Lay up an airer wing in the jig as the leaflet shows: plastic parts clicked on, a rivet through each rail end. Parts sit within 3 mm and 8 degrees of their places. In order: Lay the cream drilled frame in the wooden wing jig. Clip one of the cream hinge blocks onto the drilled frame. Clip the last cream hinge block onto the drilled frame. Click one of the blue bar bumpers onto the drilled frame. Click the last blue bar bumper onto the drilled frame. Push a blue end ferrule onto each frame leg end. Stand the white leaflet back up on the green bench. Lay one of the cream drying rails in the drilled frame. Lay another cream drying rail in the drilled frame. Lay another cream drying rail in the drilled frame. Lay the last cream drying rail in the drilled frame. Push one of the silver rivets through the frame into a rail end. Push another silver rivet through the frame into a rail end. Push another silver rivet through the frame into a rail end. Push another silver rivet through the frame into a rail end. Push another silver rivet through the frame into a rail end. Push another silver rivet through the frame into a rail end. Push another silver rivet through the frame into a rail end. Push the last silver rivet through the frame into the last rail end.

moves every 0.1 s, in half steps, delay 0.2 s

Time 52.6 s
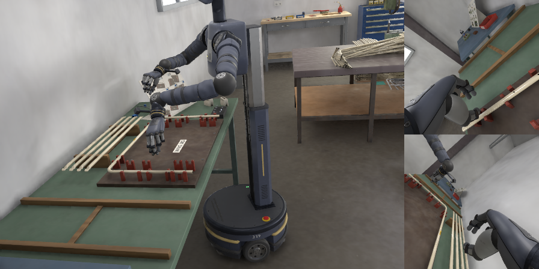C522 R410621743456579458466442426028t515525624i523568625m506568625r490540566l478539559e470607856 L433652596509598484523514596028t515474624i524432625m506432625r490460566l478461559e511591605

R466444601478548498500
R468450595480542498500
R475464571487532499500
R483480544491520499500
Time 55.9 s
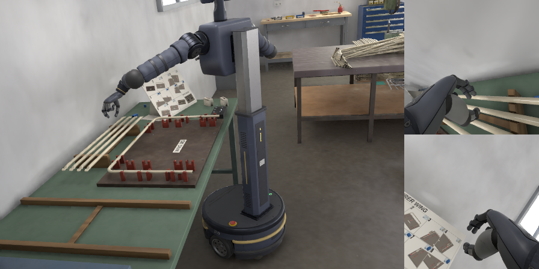C522 R481604868437570532437429532028t515525624i523568625m506568625r490540566l478539559e607607845 L354652743491598483593514534028t515474624i524432625m506432625r490460566l478461559e403592686

L501500496 B500500472
B501500481
R498500500 L498500498 B501500491
R494500499 L498500498
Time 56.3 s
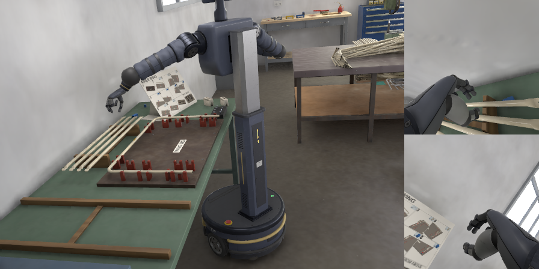C522 R493605872440571538441429538028t515525624i523568625m506568625r490540566l478539559e615607838 L355652760490598484596514525028t515474624i524432625m506432625r490460566l478461559e399592696

R496500500
hold
hold
hold
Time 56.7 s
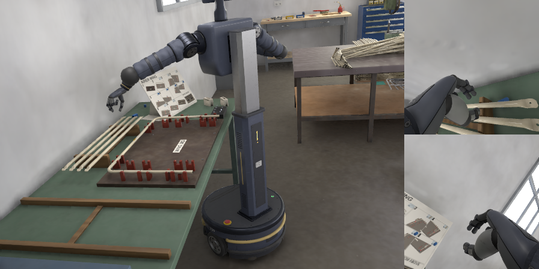C522 R494605872441571539441429539028t515525624i523568625m506568625r490540566l478539559e616608837 L355652763490598484596514524028t515474624i524432625m506432625r490460566l478461559e399591698

hold
hold
hold
hold
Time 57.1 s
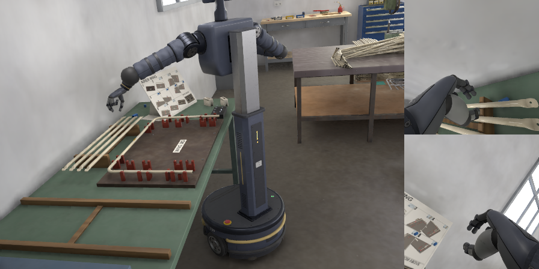C522 R495605872441571539441429539028t515525624i523568625m506568625r490540566l478539559e616608837 L355652762490598485596514524028t515474624i524432625m506432625r490460566l478461559e399591697

hold
L518500506500506500500t500506500i500494500m500494500
L537502513500514498500t500511500i500489500m500489500
L568502522498526498500
L595502533498536498500
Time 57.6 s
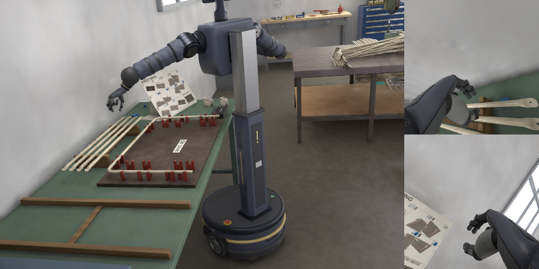C522 R494605872441571539441429539028t515525624i523568625m506568625r490540566l478539559e616608838 L356652763490598485597514522030t515475624i524431625m506430625r490460566l478461559e399591697

L613504540498544496500
L617504544499546494500
L618504549499548494500
L616504550498550496500e500520520
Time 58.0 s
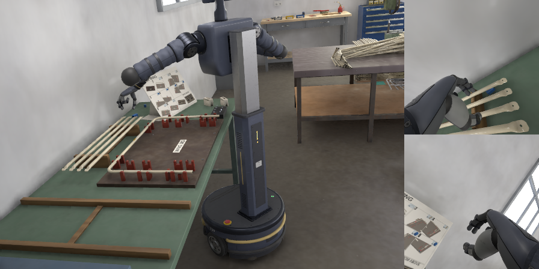C522 R494604872441571539441429539028t515525624i523568625m506568625r490540566l478539559e616608838 L374652769488598487599512498049t515485624i524421625m506421625r490460566l478461559e400592696

L614504552498552496500
L611504556499554494500
L611506558497556494500
L609504560499556494500
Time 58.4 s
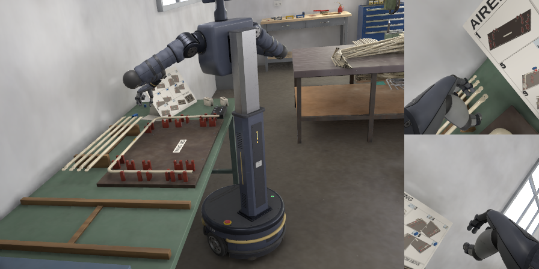C522 R494604872441571539441429539028t515525624i523568625m506568625r490540566l478539559e616608838 L399653780486599490592509462050t515485624i524421625m506421625r490460566l478461559e400597700

L605502561499556494500e505532553
L603502565499556494500e505528559
L598502567499556494500e506524563
L593502566499556494500
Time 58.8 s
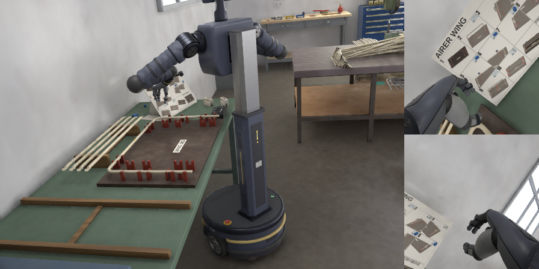C522 R494605872441571539441429539028t515525624i523568625m506568625r490540566l478539559e616608838 L422654793487599494569505428050t515485624i524421625m506421625r490460566l478461559e402605709

L589504566499558494500
L586504568499558494500
L582502572499556494500
L578502571499556494500e507498577
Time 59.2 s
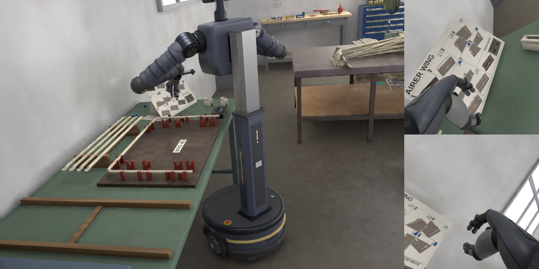C522 R495605872441571539441429539028t515525624i523568625m506568625r490540566l478539559e616608837 L443654807488599497533501406050t515485624i524421625m506421625r490460566l478461559e404610723

L576502571499556494500
L576500573499556494500
L576500573499556492500
L574502573499558492500
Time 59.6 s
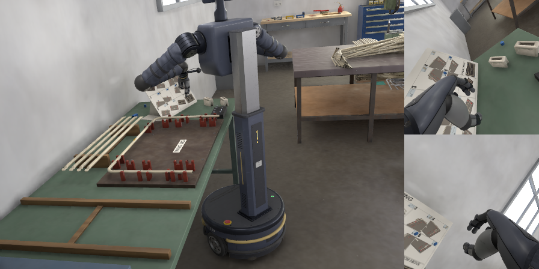C522 R494605872441571539441429539028t515525624i523568625m506568625r490540566l478539559e616608838 L460655823491600500492499400050t515485624i524421625m506421625r490460566l478461559e406611740

L574502573499558494500
L574502573499556494500
L574506575499556494500
L570514570499552494500
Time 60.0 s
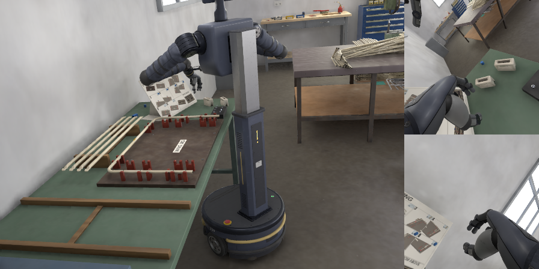C522 R494604872441571539441429539028t515525624i523568625m506568625r490540566l478539559e616608838 L477655838495600501451498413050t515485624i524421625m506421625r490460566l478461559e412608759

L552538551499538494500
L528560529498522496500
L509558511500508498500
L500538502e512512499
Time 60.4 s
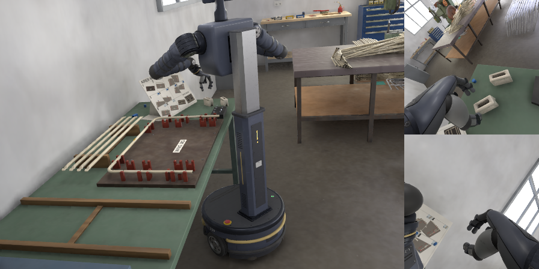C522 R495605873441571539441429539028t515525624i523568625m506568625r490540566l478539559e616608838 L492661853499600500422499438050t515485624i524421625m506421625r490460566l478461559e426607776

L498518500e502502498
hold
L500502500500500500500
hold
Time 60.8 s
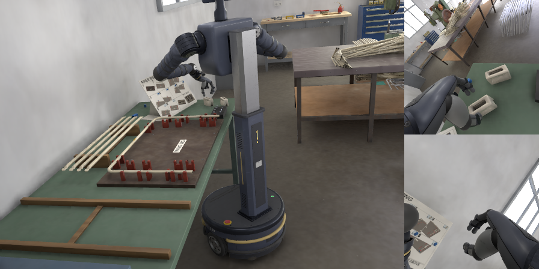C522 R494604872441571539441429539028t515525624i523568625m506568625r490540566l478539559e616608837 L493668853500600500420500440050t515485624i524421625m506421625r490460566l478461559e427608776

hold
hold
hold
hold
L498500500
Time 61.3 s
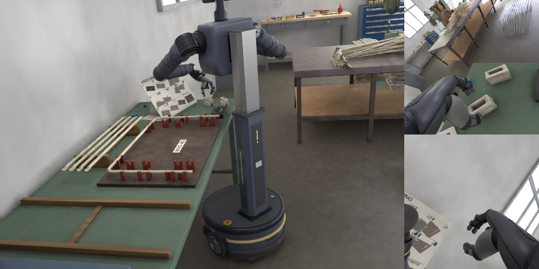C522 R495605872441571539441429539028t515525624i523568625m506568625r490540566l478539559e616608837 L493668853500600500420500440050t515485624i524421625m506421625r490460566l478461559e427609776

hold
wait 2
L498514500t500495500i500505500m500504500
L498526502
L498538502i500505500m500504500
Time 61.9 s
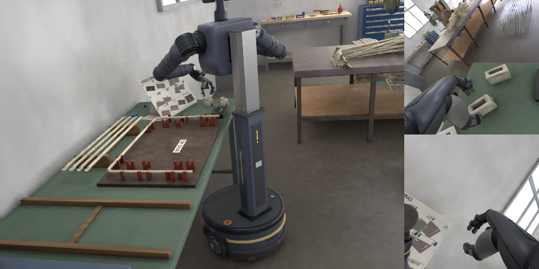C522 R494604872441571539441429539028t515525624i523568625m506568625r490540566l478539559e616608837 L492669854500600500420500440049t515485624i524421625m506421625r490460566l478461559e427608776

L498540502t500496500i500505500m500504500
L500536500i500505500m500504500
L500524500i500505500m500504500
L500512500t500497500i500505500m500504500
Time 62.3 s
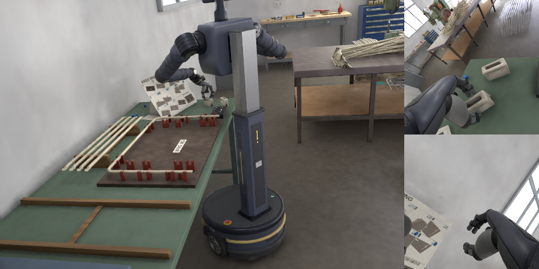C522 R495605872441571539441429539028t515525624i523568625m506568625r490540566l478539559e616608837 L492677854500600500420500440038t515480624i524428625m506426625r490460566l478461559e430612776

Li500505500m500504500
Lt500497500i500505500m501504500
L500500500t500497500i500505500m501504500
Lt500501501i499500500m500504501
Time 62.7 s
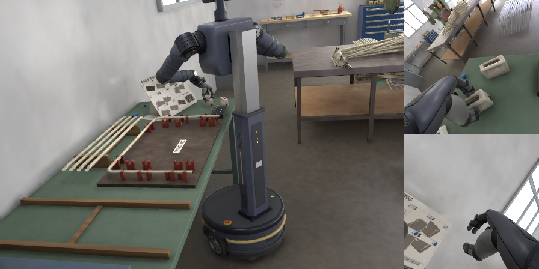C522 R495604872441571539441429539028t515525624i523568625m506568625r490540566l478539559e616608837 L492679854500600500420500440030t515477624i524434625m506431625r490460566l478461559e431613776

Lm500504500
Lt500498500i499503500m499500500
Lt500492498i500505499m500501499r500500499l501500499
L500498500t501487497i500507498m500502498r500500497l501500497
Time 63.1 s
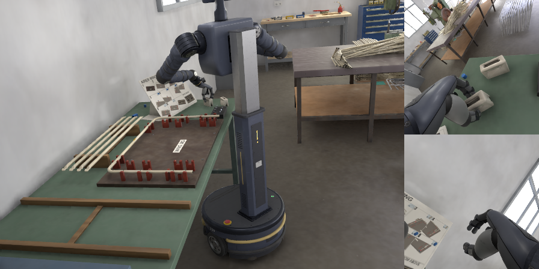C522 R495604872441571539441429539028t515525624i523568625m506568625r490540566l478539559e616608837 L492679854500600500420500440029t515479625i523434626m506435626r490460566l478461559e431613776

L500486500t501487497i499507498m500504498
L500470500m500505498r500500497
L500448500r500500497l501500498
L500428500i499508498l501499498
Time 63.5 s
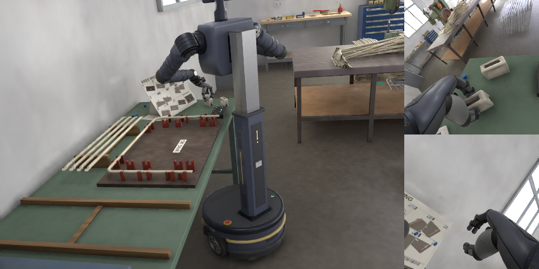C522 R495605872441571539441429539028t515525624i523568625m506568625r490540566l478539559e616608837 L492677854500600500420500440026t515476624i524436626m506435625r490460563l479461557e431613776

L498412500r500500497l500499498e473458512
L498410500l500500498
L500426500r500499497l500500498
L500448500
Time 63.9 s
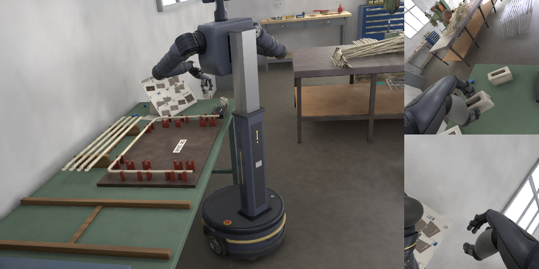C522 R494605872441571539441429539028t515525624i523568625m506568625r490540566l478539559e616608837 L492661854500600500420500440026t515476624i524436626m507435625r490460560l479460554e426607777

L500474500
Lr500499499l500499499
hold
L500500500
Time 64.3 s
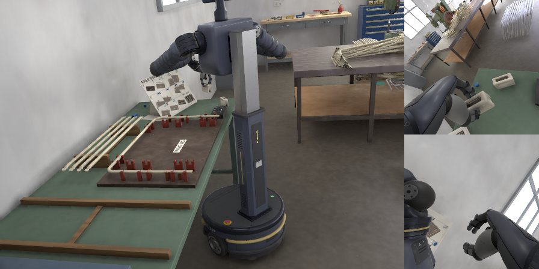C522 R495605872441571539441429539028t515525624i523568625m506568625r490540566l478539559e616608837 L492652854500600500420500440026t515476624i524436626m507435625r490459558l479460553e423601778

Lt502488498r499499499l500499499 B500500501
B497500507
B492500520
B485500535
R499498494 L499498494 B480499549
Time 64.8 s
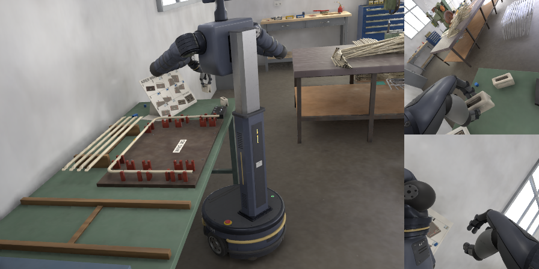C522 R493605872440571538441429538028t515525624i523568625m506568625r490540566l478539559e615608838 L491652853500600500421500439026t515476624i524436626m507435625r490458556l478458551e423601777

B475499560
R499498496 L497498495 B472498568
R499498498 B469498573
B468498576
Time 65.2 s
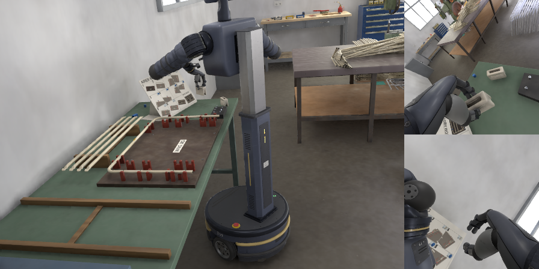C522 R478605855434571527435429527028t515525624i523568625m506568625r490540566l478539559e603608844 L479652836500600500433500426026t515476624i524436626m507435625r490458556l478458551e426601749

B468498574
B470498571
B473498565
B477498555
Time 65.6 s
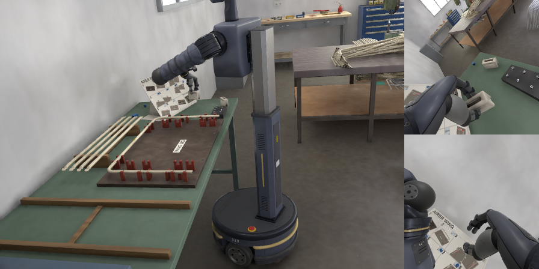C522 R465604834430571514431429514028t515525624i523568625m506568625r490540566l478539559e592608847 L469652816500600500449500414026t515476624i524436626m507435625r490458556l478458551e433601724

R500502504 B482499543
L501500503 B487499529
B493499515
R502500504 L501500506
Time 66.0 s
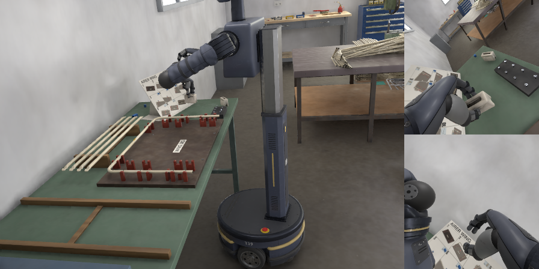C522 R458604816429571503430429503028t515525624i523568625m506568625r490540566l478539559e580608849 L465652799500600500463500407026t515476624i524436626m507435625r490458556l478458551e444601700

hold
R499502502 L499502502
hold
hold
